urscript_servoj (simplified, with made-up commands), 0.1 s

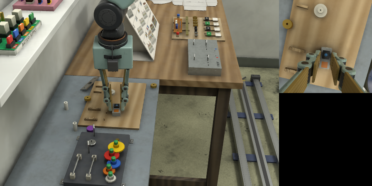R joints 13 37 110 -10 32 79, 735 -194 45, 1 -9 -100, -99 -11 0, 27. Torso joints 28. Base. Camera 542 870 759, 9 -84 -53, -99 -10 0
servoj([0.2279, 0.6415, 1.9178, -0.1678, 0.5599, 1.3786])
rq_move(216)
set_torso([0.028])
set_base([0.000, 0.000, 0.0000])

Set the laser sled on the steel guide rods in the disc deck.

servoj([0.2279, 0.6370, 1.9166, -0.1663, 0.5657, 1.3768])
rq_move(255)
set_base([0.000, 0.000, -0.0001])
